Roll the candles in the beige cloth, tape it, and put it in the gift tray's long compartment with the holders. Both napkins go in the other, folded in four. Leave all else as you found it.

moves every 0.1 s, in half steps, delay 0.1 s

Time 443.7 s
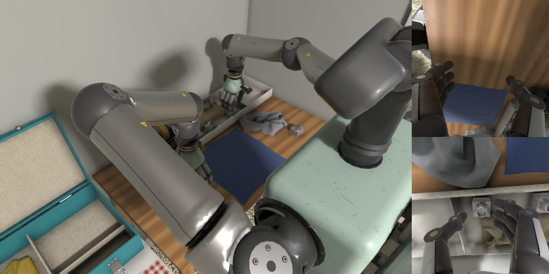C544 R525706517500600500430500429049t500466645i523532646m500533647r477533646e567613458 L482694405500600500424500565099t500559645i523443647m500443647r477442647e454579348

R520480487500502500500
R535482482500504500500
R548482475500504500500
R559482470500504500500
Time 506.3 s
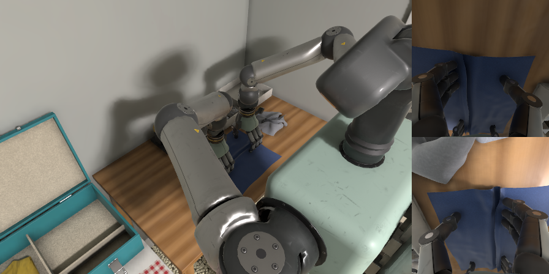C544 R533717471500600500571500430077t500454645i523548647m500548647r477549647e597609464 L504718438500600500429500571076t500545645i523450646m500451646r477452646e480611376

Rt500498500 Lt500501500
hold
Lt500502500
Rt500498500
Rt500497500i500500499m500500499 Lt500502500i500501500m500501500r500500501
Rt500496500i500502500m500502500r500501500 Lt500505500i500499500m500499500r500498500
Rt500495500i500503500m500503500r500502500 Lt500506500i500498500m500497500r500496500
Rt500495500i500503500m500503500r500503500 Lt500506500i500497500
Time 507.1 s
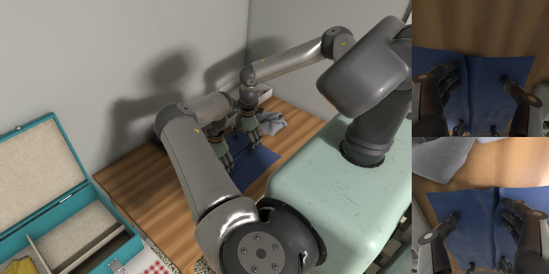C544 R533718471500600499571500430079t500451645i523549647m500549647r477549647e597609464 L504718438500600500429500571079t500548645i523451646m500452646r477452646e480611376

Rt500495500 Lm500497500r500496500
Rt500496500i500502500m500502500 Lt500503500i500498500m500497500
Rt500496500 Lt500503500i500498501
R502502496i500501500m500501500 Lt500502500
R503502494t500496500i500502500m500502500r500504500 L502502493t500504500i500496501m500497501r500497501
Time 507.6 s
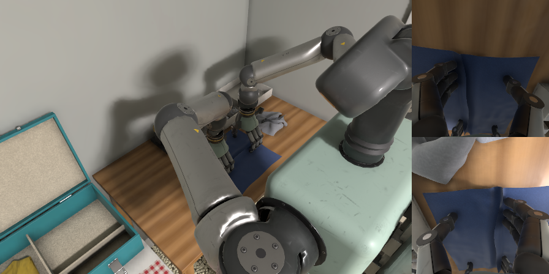C544 R533718471500600499571500429086t500447645i523551647m500551647r477551647e597609464 L503719438500600500429500570086t500553645i523449646m500449646r477449646e480611375

R503502494t500497500r500503499 L503502492t500501500i500497500m500499500r500499500
R505502493t500495500i500504500m500504500r500506499 L506502492t500503500i500495500m500498500r500498500
R506502492t500497500i500502500m500502500r500503500 L506502492t500501500
R506502492t500495499i500505500m500505500r500503500 L505502490t500503500i500494500m500497500r500496500
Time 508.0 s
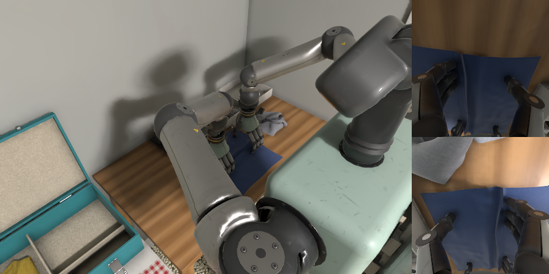C544 R534718470500600499571500429091t500444645i523553647m500553647r477554646e598609464 L504718438500600500429500571090t500555645i523447647m500447647r477447647e480611375

R506502492t500498500i500503500m500503500r500499501 L506502489t500501500i500497500m500499500r500498500
R508502490t500496500i500506500m500506500r500502501 L506502489t500504500i500494500m500496500r500494500
R508502490t500499500i500503500m500504500r500500501 L508502490t500502500i500497500m500498500r500497500
R509502492t500497500i500505500m500506500r500504500 L506502492t500505500i500495499m500495500r500493500
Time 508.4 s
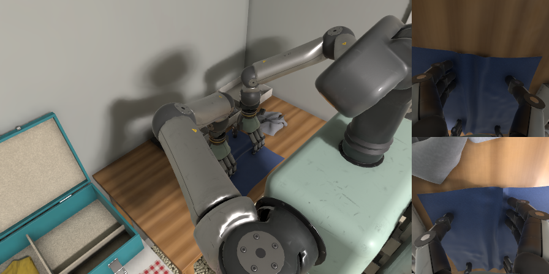C544 R535718469500600499571499429102t500439644i523558647m500558647r477557647e599609464 L505719436500600500429500571096t500558645i523441647m500444647r477443647e479611375

R507502493t500499500i500501500m500501500r500502500 L506502492t500503500i500498499m500497500r500497500
R505502493t500496500i500502500m500502500r500506500e494496500 L505502490t500506499i500495499m500494500r500494500
R505502493i500500499m500499500r500504499 L503502492t500504499i500501500m500497500r500497500
Rt500496500i500502500m500501500r500505499 Lt500505499i500500501m500495499r500495499
